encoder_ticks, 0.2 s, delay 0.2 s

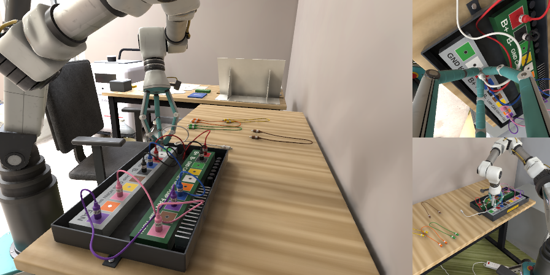R joints 145 47 -126 130 -77 91 -7, 384 -241 77, -5 -35 -93, -18 -92 36, 7, tips 0 -10 198, 8 4 199, -10 4 199. Torso joints 153. Base. Camera 187 -887 346, 44 82 -36, 89 -46 2
3694,2582,612,3526,1176,3079,1974,7,0,-10,198,8,4,199,-10,4,199,153,0,0,2048

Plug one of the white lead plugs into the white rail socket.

3665,2640,644,3557,1131,3065,1979,9,0,4,192,-12,-7,189,12,-7,190,153,0,0,2048
